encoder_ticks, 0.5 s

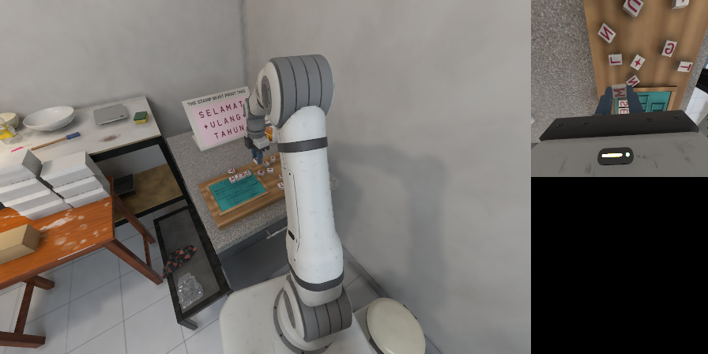R joints 2 28 97 0 55 70, 605 -23 105, 0 0 -100, -95 -31 0, 25. Torso joints 474. Base. Head -17 46. Camera 1 126 637, 66 -20 -72, -29 -96 0
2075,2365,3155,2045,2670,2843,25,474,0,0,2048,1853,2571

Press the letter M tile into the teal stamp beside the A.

1924,2329,3231,2056,2630,3022,0,474,0,0,2048,1853,2571
